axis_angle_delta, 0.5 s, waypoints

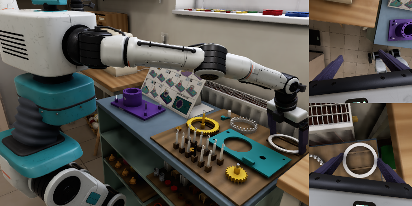R 542 -702 749, 30 -18 -94, -52 -85 0, 119. L 399 324 1007, 0 0 -100, 0 -100 0, 128. Base. Camera -358 -750 1236, 73 55 -41, 61 -79 1

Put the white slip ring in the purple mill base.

right position: -0.7 2.9 2.9; rotation: 0.32 0.16 0.93 1.1; gripper: 11.3
base: 0.0 0.0 0.0
